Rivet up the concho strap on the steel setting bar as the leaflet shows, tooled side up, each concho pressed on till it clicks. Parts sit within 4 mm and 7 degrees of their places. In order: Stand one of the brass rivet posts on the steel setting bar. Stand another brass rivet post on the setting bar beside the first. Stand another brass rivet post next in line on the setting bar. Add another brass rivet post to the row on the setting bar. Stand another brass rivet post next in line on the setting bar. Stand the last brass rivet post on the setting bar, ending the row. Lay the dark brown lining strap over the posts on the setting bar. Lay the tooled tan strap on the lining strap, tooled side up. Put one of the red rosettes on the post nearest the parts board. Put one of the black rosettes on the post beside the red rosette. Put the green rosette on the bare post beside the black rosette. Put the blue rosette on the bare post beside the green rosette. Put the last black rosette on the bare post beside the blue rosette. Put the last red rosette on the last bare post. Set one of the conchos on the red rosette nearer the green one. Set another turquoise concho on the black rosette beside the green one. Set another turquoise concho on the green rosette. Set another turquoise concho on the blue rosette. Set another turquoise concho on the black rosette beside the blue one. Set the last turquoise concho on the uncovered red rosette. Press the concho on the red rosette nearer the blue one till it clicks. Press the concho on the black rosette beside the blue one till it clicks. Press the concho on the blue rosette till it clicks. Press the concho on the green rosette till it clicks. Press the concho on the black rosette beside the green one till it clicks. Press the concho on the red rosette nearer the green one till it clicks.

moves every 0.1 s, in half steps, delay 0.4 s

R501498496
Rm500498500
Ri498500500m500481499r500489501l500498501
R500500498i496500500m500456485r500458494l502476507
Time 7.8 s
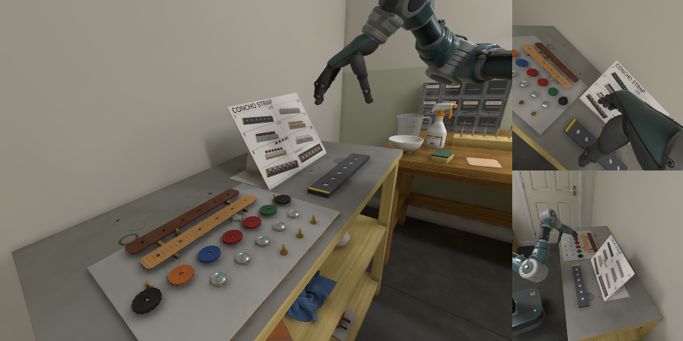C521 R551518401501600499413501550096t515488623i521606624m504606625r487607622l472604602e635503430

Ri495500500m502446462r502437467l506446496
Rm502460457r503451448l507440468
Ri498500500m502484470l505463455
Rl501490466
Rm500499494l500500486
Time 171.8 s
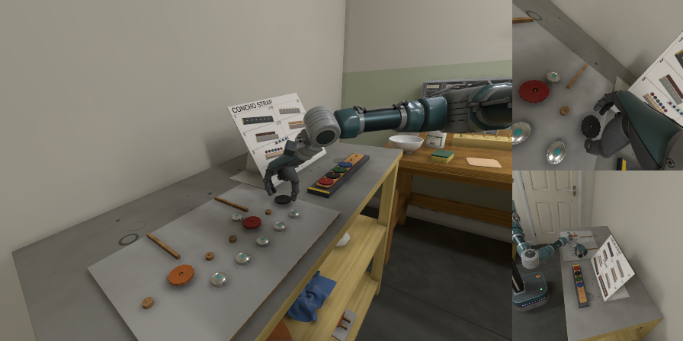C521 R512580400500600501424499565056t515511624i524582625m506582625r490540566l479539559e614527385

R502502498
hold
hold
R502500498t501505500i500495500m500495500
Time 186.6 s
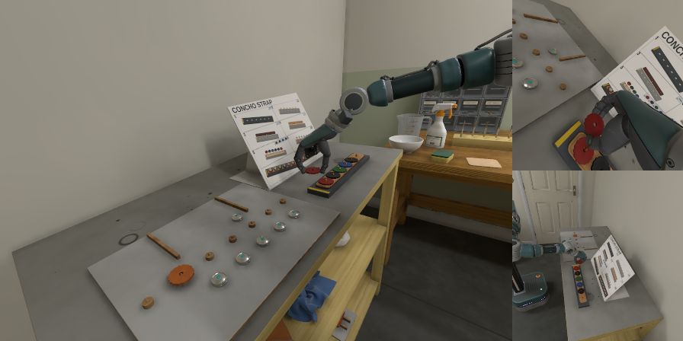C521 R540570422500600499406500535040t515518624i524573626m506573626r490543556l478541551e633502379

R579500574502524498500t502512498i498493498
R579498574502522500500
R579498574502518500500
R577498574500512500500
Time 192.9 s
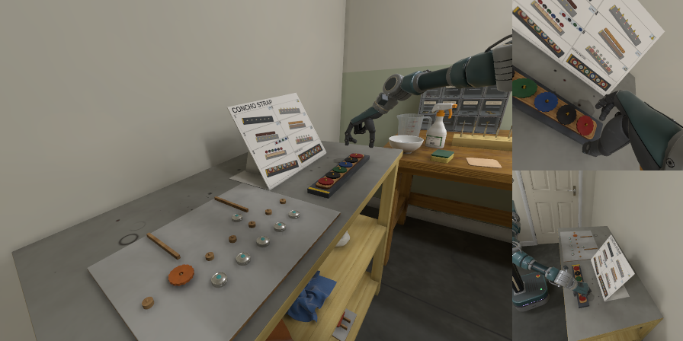C521 R593568471501600500424501565060t515501626i520594627m505559611r490540566l478540559e634504379

Rm500500496
R497496492t500509501i500494501
R490496483t500514501i500489501
R482498472t500514499i500488500
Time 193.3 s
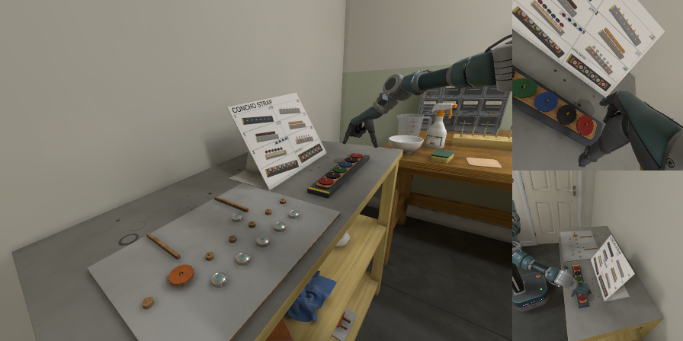C521 R593568470501600500424501565071t515488623i515604624m506543578r490540566l478540559e634504379

R473500461t500512493i500492498
R458498445t500512486i500492490
R444498427t501511485i501489483
R434498414t501510489i501490485
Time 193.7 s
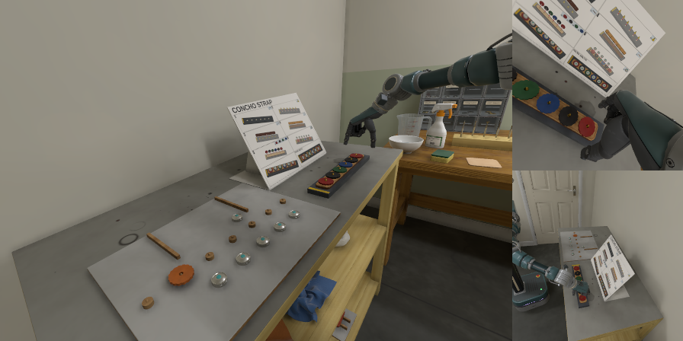C521 R592568469501600500424501565054t515499624i515594626m506543575r490540566l478540559e635503378

R429498411t501505495i501496492
R428498411t500503498i500497498
R428498411t500502499i500499499m500500499
R429498411t500505499i500497499m500500498r500500498l501500499
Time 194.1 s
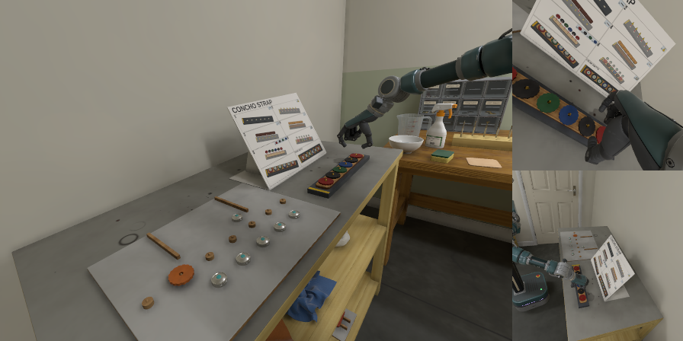C521 R582568457501600500424501565031t516515609i516580612m506543575r490540566l478540559e639496374

R429498411t500499500i500499500m500500499r499500500l500499500
R428498411t500501500i500497500r500500499
R428498413t500498501i500499501m500500501r500500501l500500501
R428498411t500501500i500498500l501500500
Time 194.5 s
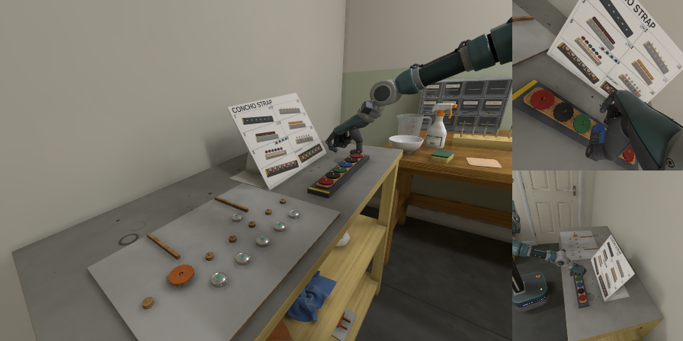C521 R566568439501600500423501564025t516520606i516576607m506543574r490540566l478540559e640487371

R428498411t500499500i500501500
R428500411
R429500411i500501500
R428500411
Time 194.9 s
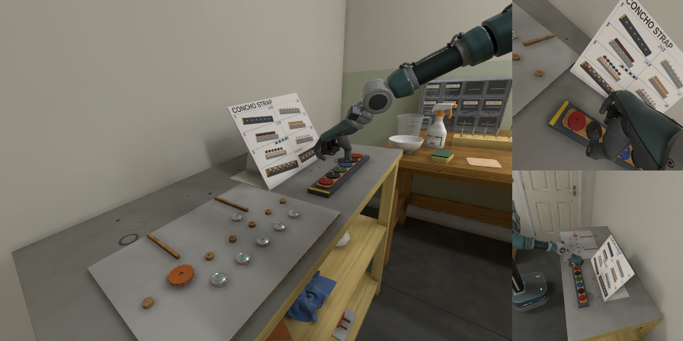C521 R551568421501600500423501564023t516520606i516574608m506543574r490540566l478539559e637482372

R428498411
R428504411
R430510413
R442526429
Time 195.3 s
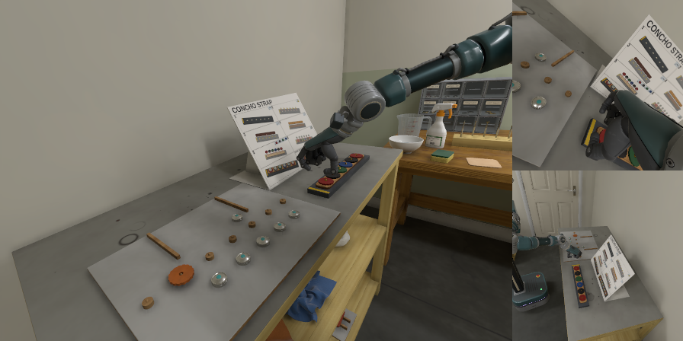C521 R536568403501600500424500565024t516520606i516574607m506543574r490540566l479539559e634491377

R464542454
R485550478
R497544490
R500530498
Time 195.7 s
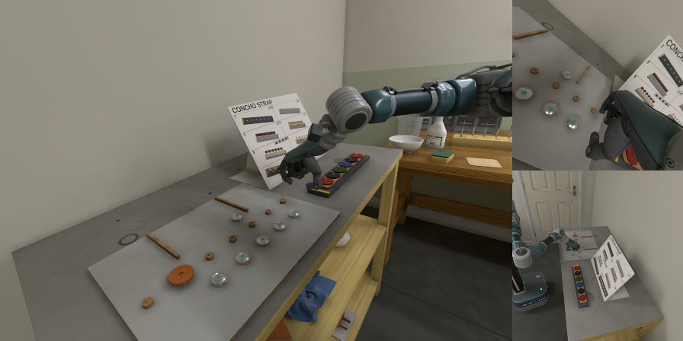C521 R521570385500600500424500565024t516520606i516574607m506543574r490540566l479539559e624519383

R500520498
R500510498
R501506496
R502502498
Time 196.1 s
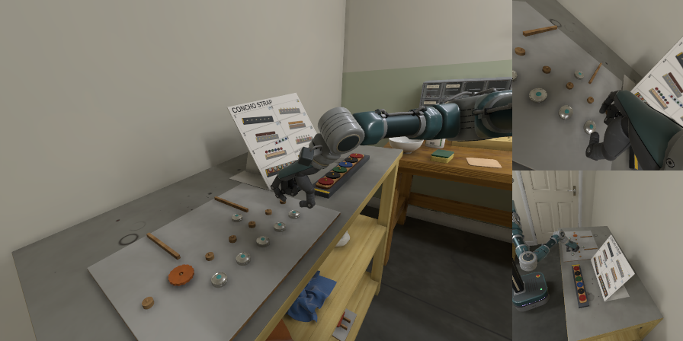C521 R518579382501600500424501565024t516520606i516574607m506543574r490540566l479539559e617532383

hold
hold
hold
hold
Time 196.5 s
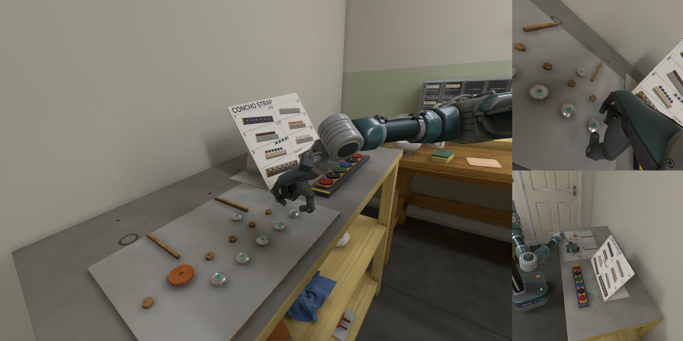C521 R517581382501600500424501565024t516520606i516574607m506543574r490540566l479539559e618533382

hold
R502498498
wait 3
R502510500
R504522501502498500500
R504528499
R502524498
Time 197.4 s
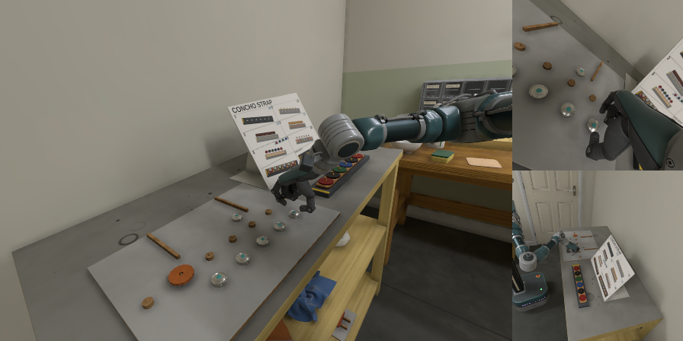C521 R518581382501600500424501565024t516520606i516574607m506543574r490540566l479539559e618532382

R499516496
R499510496
hold
R502502498
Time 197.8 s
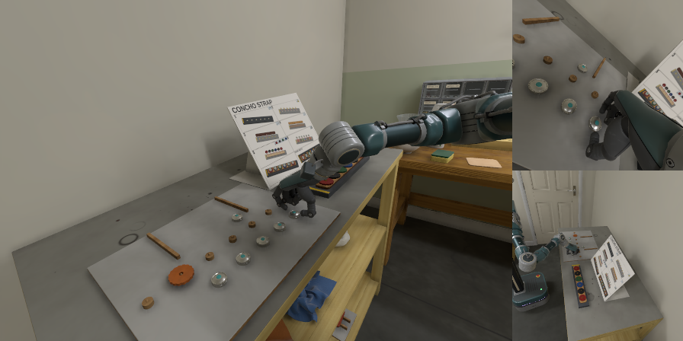C521 R518586382501600500423500564024t516520606i516574607m506543574r490540566l479539559e618533382

hold
hold
R502502498t501504501i501496501
Rt501504500
Ri500495500
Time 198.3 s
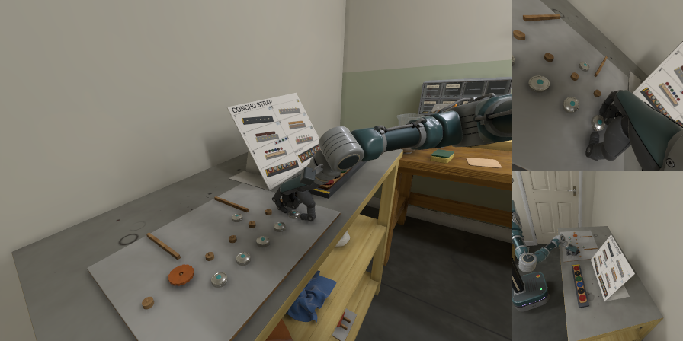C521 R518588382500600501423500564024t516520606i516574607m506543574r490540566l479539559e618534382

Rt500503500i500495500
Rt500502500i500495500
Rt500502500i500495500
Rt500502500i500495500
Rt500503500
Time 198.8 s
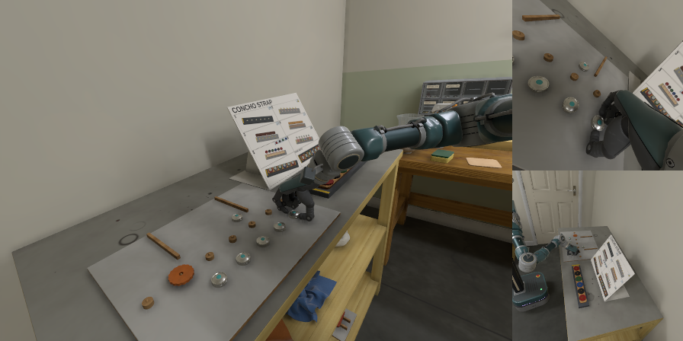C521 R518588382500600501423500564018t517524606i517571607m506543574r490540566l479539559e618534382

Rt500499500i500499500
Rt500502499i500498499m500500499r500500499l500500499
Rt501505498i501495498m500500497r500500497l500500497
hold
Rt500506498i501494498m500500497r500500497l501501497
Rt500505499m500500497r500500497
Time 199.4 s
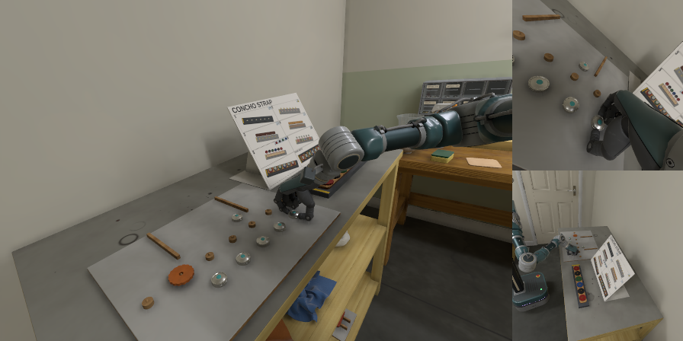C521 R518588382500600501423500564015t517525606i517567607m506543574r490540566l479539559e618534382

Rm500500497l501501498
Ri501493498m500500497r500500497l500500498
hold
R500498498m500500497r500501497l500500498
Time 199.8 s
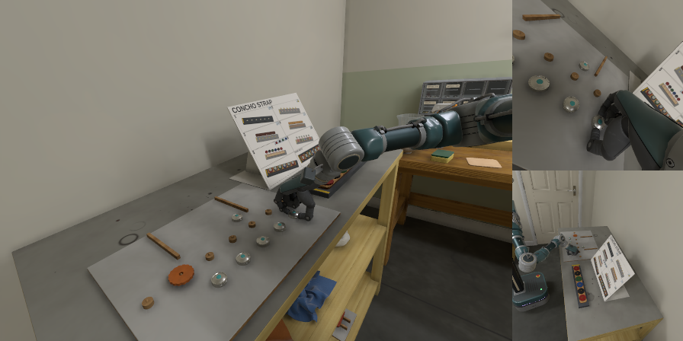C521 R518588382501600501423500564013t517527606i518566607m506543571r490540562l479540556e618534382

R502492498
R502482498m500500497l500501498
R502470498t500505498m500501498r499501499
R499456496
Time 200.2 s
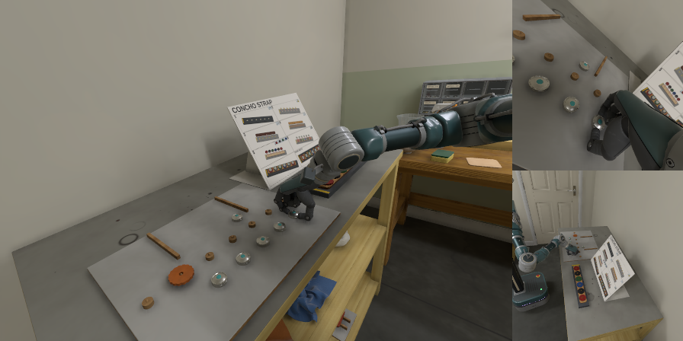C521 R518588382501600500423500564013t517527606i517566607m506543567r490540559l479540553e618534382

R500442498
R514440514m500501499r500501499l500501499
R536448542
R555464565
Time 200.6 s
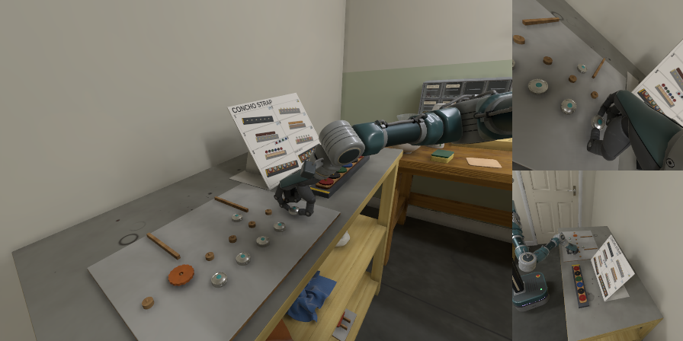C521 R518584382501600500423500564013t517527606i517566608m506544564r490541557l478541551e619533382

R563482576498500500500
R565492580
R563496580500502500500
R565500580
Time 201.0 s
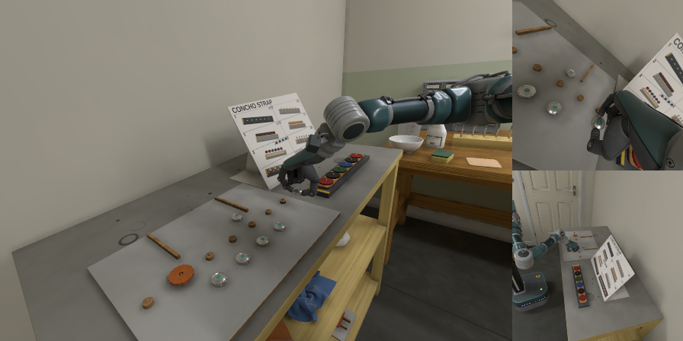C521 R523572388501600501423500564014t517527606i517566608m506545563r490542556l478542551e622523383

R565506580
R558512573
R546522554
R529530532
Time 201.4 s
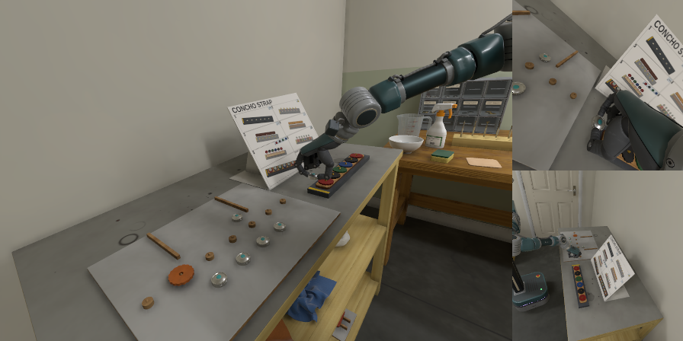C521 R536571405501600500423501564014t517527606i517566608m506545563r490542556l478542550e631494379

R512530515
R502526502t500504498i501494498r500501500
R499518496t500502499i501496499
Rt500501499i501497499m500499502r500500501l501499502
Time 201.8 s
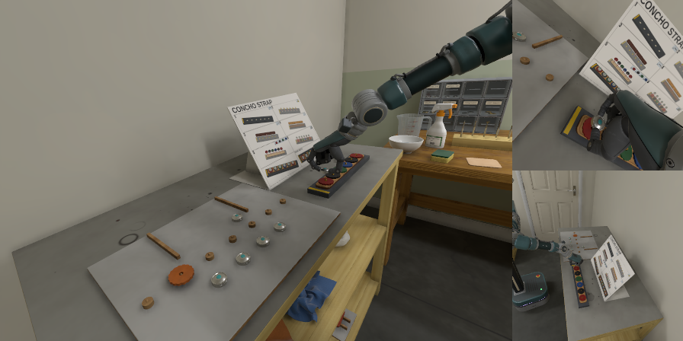C521 R547575419501600500423501564014t517527606i517566608m506545563r490542556l478542550e632484375

R499502496r500499502
R499502496m500499503r500499502l501499502
Rr500500502l500500502
hold
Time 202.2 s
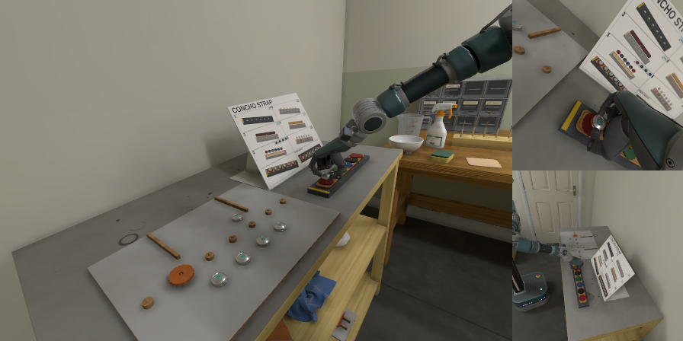C521 R548580420501600500423501564014t517527606i518566608m506545563r490543556l478542551e632488377

R501498496
hold
hold
hold
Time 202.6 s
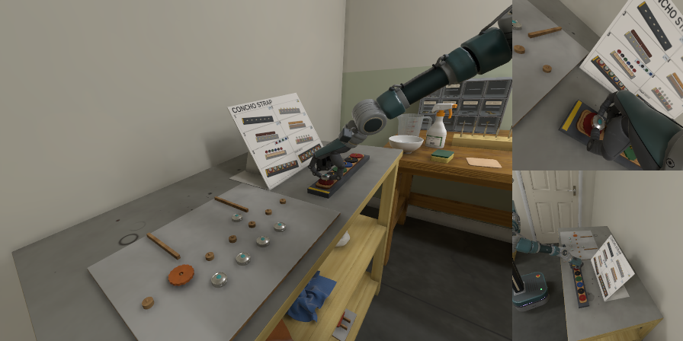C521 R548580420501600500423501564013t517527606i518566608m506544566r490542559l478541553e632488377

hold
R500500498
R500502498
R499506496
R501506496
R501504496
R500502498
hold
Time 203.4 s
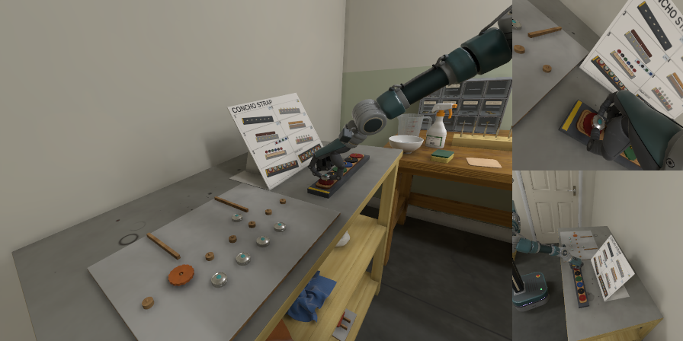C521 R548580420501600500423501564013t517527606i518566608m506544566r490542559l478541554e632488377

hold
hold
R501500496t500501500i500498499
Rt500500499i500499500
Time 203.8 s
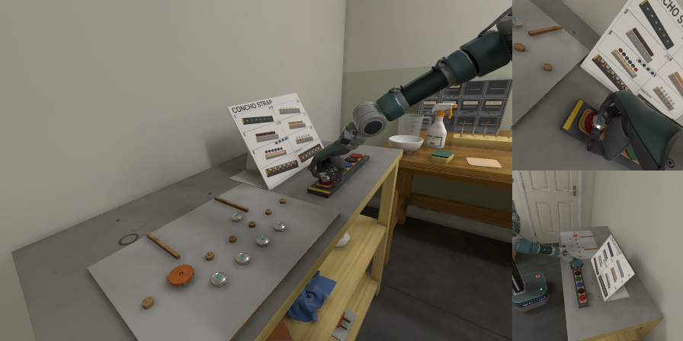C521 R548581420501600500423501564013t517527606i518566608m506544566r490542559l478541554e632489377

Rt500499500i500501500
Rt500498500i500502500
Rt500497500i500502500
Rt500497500i500503500
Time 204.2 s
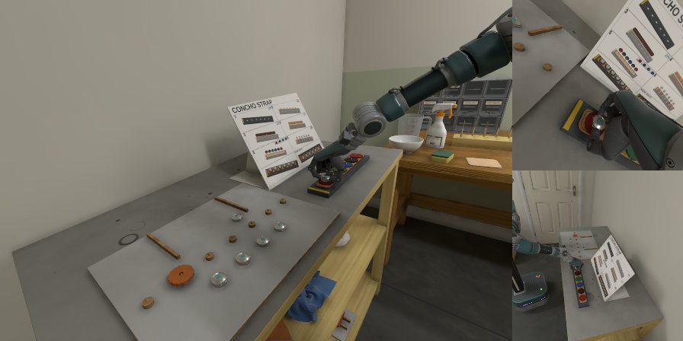C521 R548582420501600500423501564013t517527606i518567608m506544566r490542559l478541554e632490377

Rt499495500i499506500m500500503r500500502l500500502
Rm500500505r500499504
Rm500500506r500499504
Rm500500505r500498503l500500502
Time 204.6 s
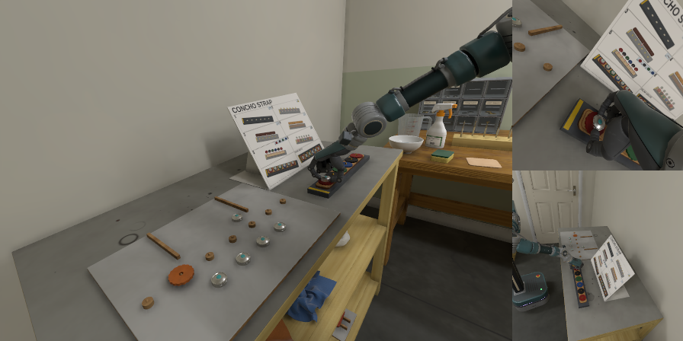C521 R548582420501600500423501564017t517524606i518569608m506544566r490542559l478541554e632490377

R502492498r500499503
R502482498l500500502
R501468496
R499456496l501498502
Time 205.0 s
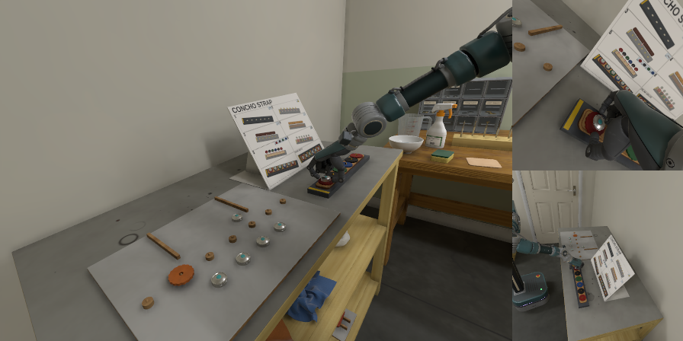C521 R548582420501600500423501564024t517520606i517574608m506544572r490541563l478541556e632490377

R490448483
R470448458l500499501
R453460434
R441478421
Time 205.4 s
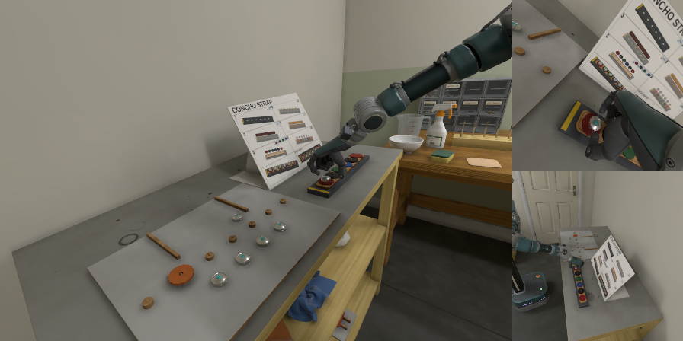C521 R548577420501600500423501564024t516520606i517574608m506544574r490540566l478541558e632487376

R436492416l501500500
R434498414
R432500414
R434498414
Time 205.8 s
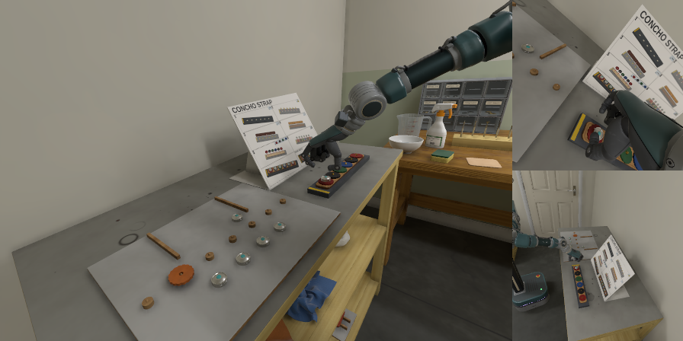C521 R541568411501600501423500564024t516520606i517575608m506544574r490540566l478539559e633484375

R434498414e439680514
R434498414e414654503
R432504414e401620497
R436514416e402598489
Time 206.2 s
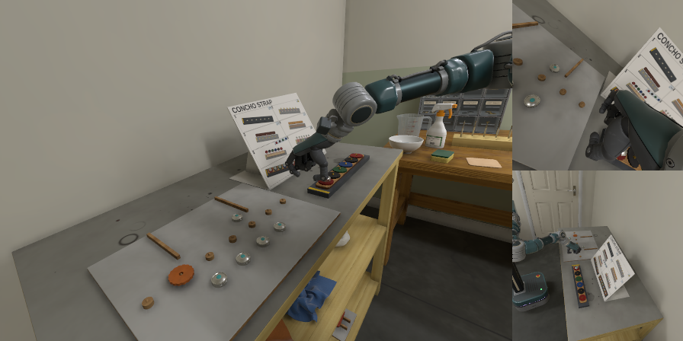C521 R527568394501600500424500565024t516520606i517575608m506544574r490540566l479539559e629503381

R451528432500498500500
R472546457
R490550483
R499542494
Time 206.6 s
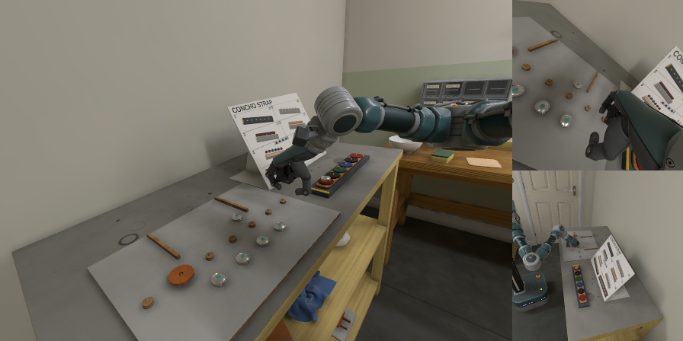C521 R513569377501600500424501565024t516520606i517575608m506544574r490540566l479539559e612537383

R500528498
R500518498
R499510496
hold
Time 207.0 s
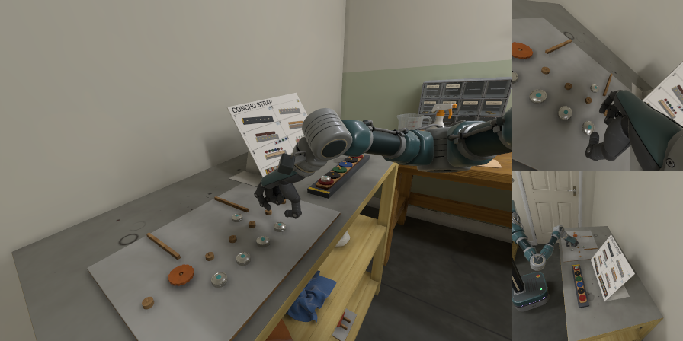C521 R507577370501600500424501565024t516520606i517575608m506544574r490540566l479539559e602548380

R502502498
hold
hold
hold
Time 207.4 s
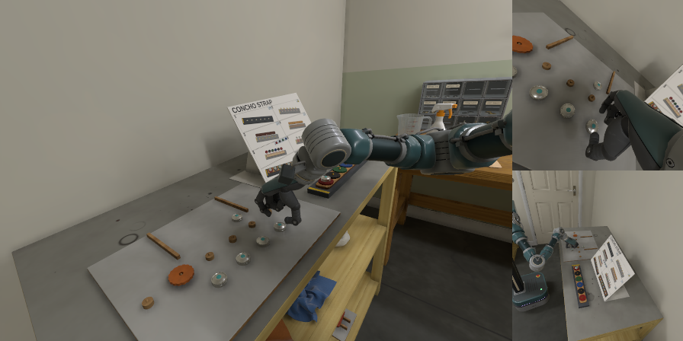C521 R507581369501600500424501565024t516520606i517575608m506544574r490540566l479539559e603549379

R502510500
R504524499
R504528499500502500500
R504524497
R502518498
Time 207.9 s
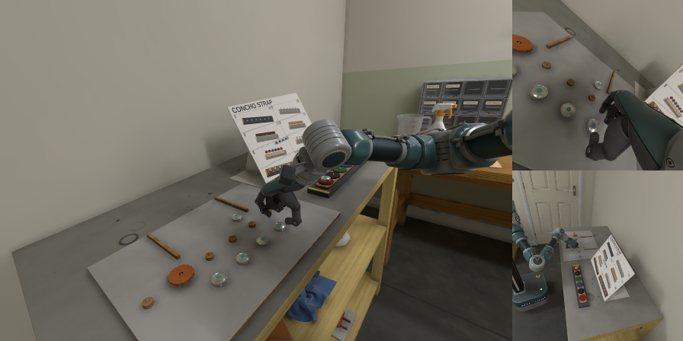C521 R507582370501600500424501565024t516520606i517575608m506544574r490540566l479539559e603549379

R500512498
hold
hold
R501504496
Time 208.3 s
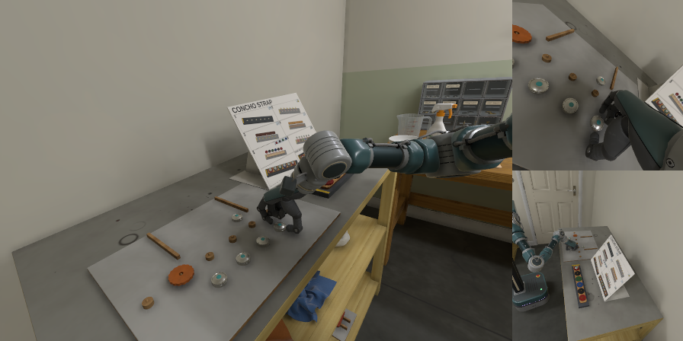C521 R508587370501600499424501565024t516520606i517575608m506544574r490540566l479539559e605551378

hold
Ri499501501
hold
Rt500502500i500498501
Rt501504500i501496501
hold
Rt500504500i500495500
Rt500503500i500495500
Ri500495500
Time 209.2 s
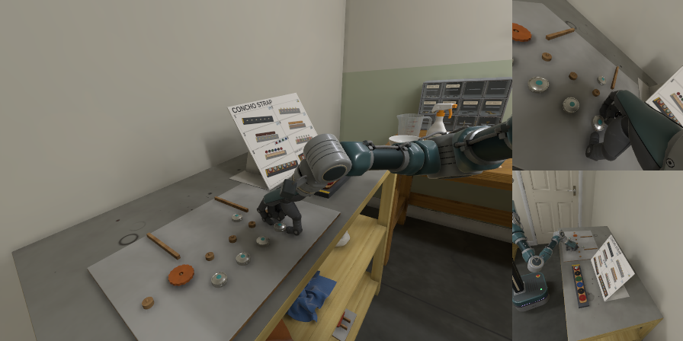C521 R508588370500600500424500565024t516520606i516574607m506544574r490540566l479539559e605551377

Ri500496500
Rt501502500i501496500
Rt501503501i501496501
Rt500501500i500500501
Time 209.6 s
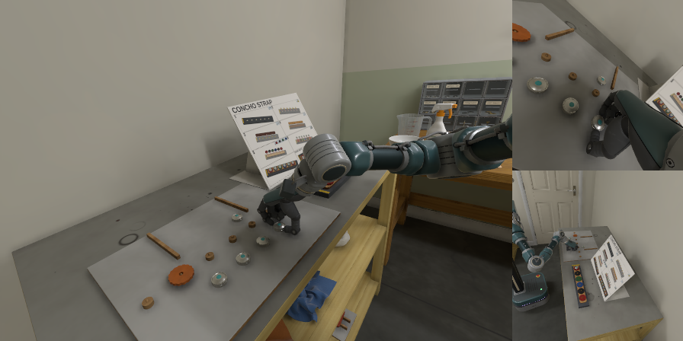C521 R508588370500600500424500565017t517524606i517570607m506544574r490540566l479539559e605551378

Rt500501499i500499499
Rt500504498i500496498m500500497r500500497l500500498
Rt501505498i501495498
Rm500500497r500500497l501500497
Rt501505499i501494499m500500497r500500497
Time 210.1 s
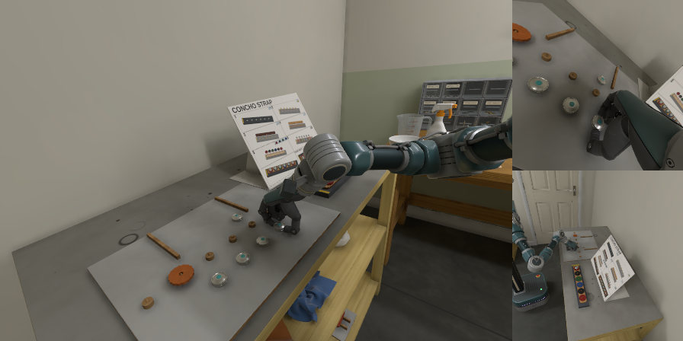C521 R508588370500600500424500565015t517526607i518567608m506544574r490540566l479539559e605551378

Rt500505499m500500497r500500497l501501498
Rm500500497r500500497l500500498
hold
R502496498m500500497r500501497l500500498
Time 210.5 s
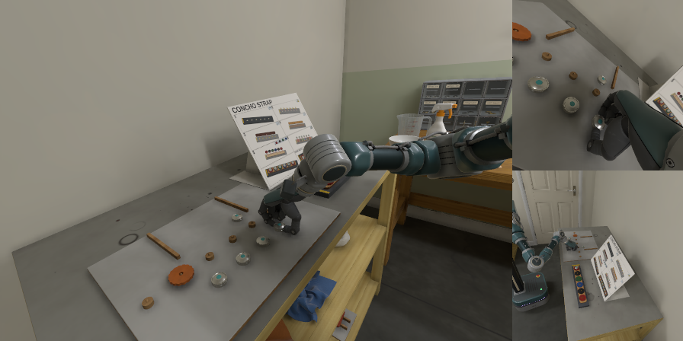C521 R508588370501600500424501565013t517527605i518567606m506544571r490540563l479539557e605551377

R502486498
R501474496m500500497l500501498
R501462496t500503499i500496499m500501498r499501498
R502444500t500501499i500497499m500501499r499501499l500501499
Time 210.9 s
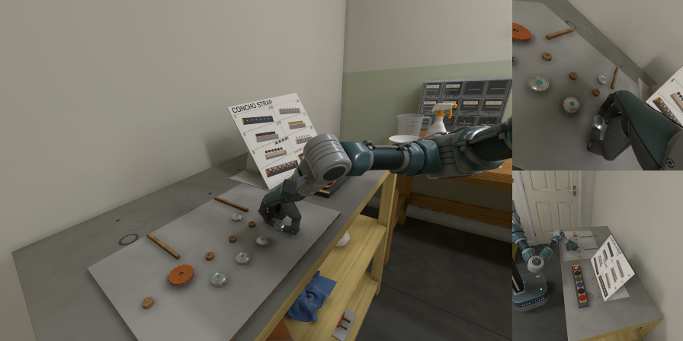C521 R508588370500600500424501565013t517527606i518567607m506544567r490540560l479539554e605551377

R507434507502500500500m500500501r500501501l500501500
R529442532m500500502l500500501
R553458562m500499502r500500502
R569478581m500500502l501500501
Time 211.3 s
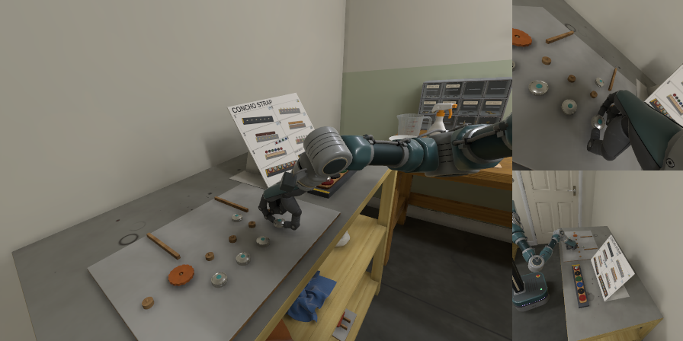C521 R508584370501600500424501565013t517527606i517566608m506544564r490541557l479540552e604550378

R572492587498500500500
R570498585
R565498582t500503499i501496498e561302490
R567498582i501495498m500500498r500501499l500500499
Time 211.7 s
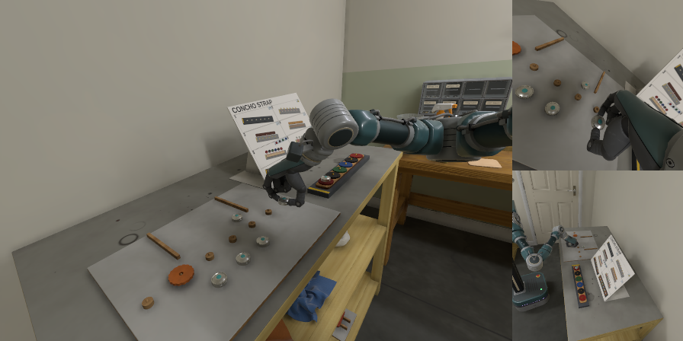C521 R513572377501600500424500565013t517527606i517567608m506544565r490542558l478541553e611540382

R572496587t500504499i501494498m500500497r500501498
R574500587t500505499l500501498
R572498589500500500500t500505498r500501498
R570502587i501494497m500501499
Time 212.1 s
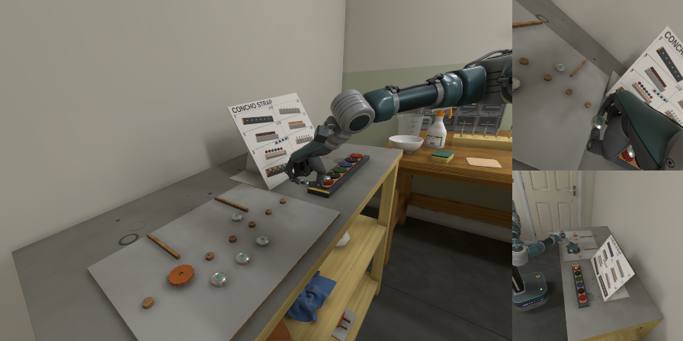C521 R528571395501600500423501564013t517527606i517567608m506544567r490542559l479541553e628507382

R568506586
R558514571
R543524553
R524530527502500500500
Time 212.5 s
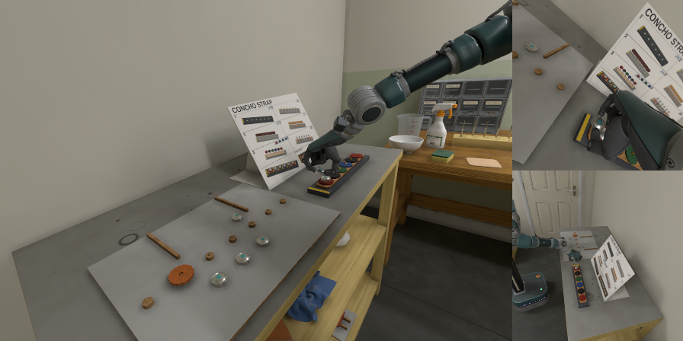C521 R543571413501600500424501564013t517527606i517566608m506544564r490543557l478542551e632483376

R509532507
R502524498
R499516496
R499506496
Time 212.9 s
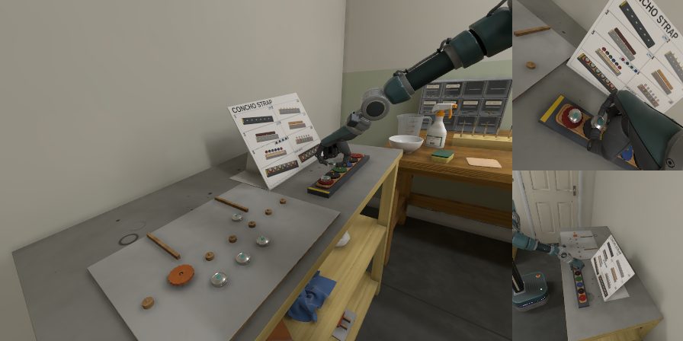C521 R556574429501600500424501564014t517527606i517566607m506545563r490543556l478542551e632481375

R499502496
R499500496
hold
hold
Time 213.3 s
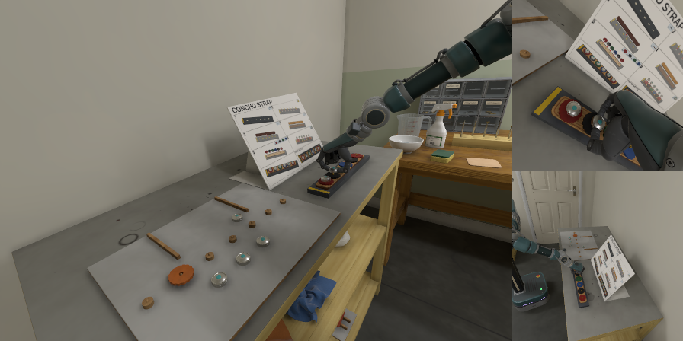C521 R557580431501600500423501564014t517527606i517566607m506545563r490543556l478542551e632484376

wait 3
R499500494
hold
R499498494
hold
